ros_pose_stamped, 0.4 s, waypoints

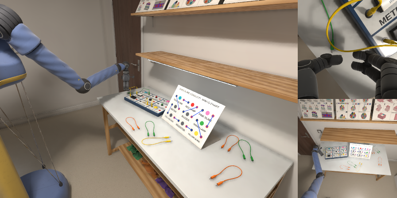R 876 -531 64, -1 0 -100, -95 -32 1, 21, tips 0 -23 158, 15 21 160, -15 20 160. Base. Camera -559 -1192 691, 87 25 -42, 28 -96 1
pose: {position: {x: 0.8756, y: -0.5308, z: 0.0641}, orientation: {x: 0.812, y: -0.583, z: -0.005, w: 0.002}}
gripper: {position: 0.0208}
thumb: {thumb_x: 0.0000, thumb_y: -0.0225, thumb_z: 0.1581}
index: {index_x: 0.0152, index_y: 0.0212, index_z: 0.1599}
middle: {middle_x: -0.0152, middle_y: 0.0204, middle_z: 0.1597}
base: {forward: 0.0000, left: 0.0000, turn_left: 0.000}

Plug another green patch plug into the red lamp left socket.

pose: {position: {x: 0.9252, y: -0.5080, z: 0.0719}, orientation: {x: 0.785, y: -0.620, z: 0.000, w: 0.000}}
gripper: {position: 0.0213}
index: {index_x: 0.0152, index_y: 0.0217, index_z: 0.1599}
middle: {middle_x: -0.0152, middle_y: 0.0201, middle_z: 0.1601}
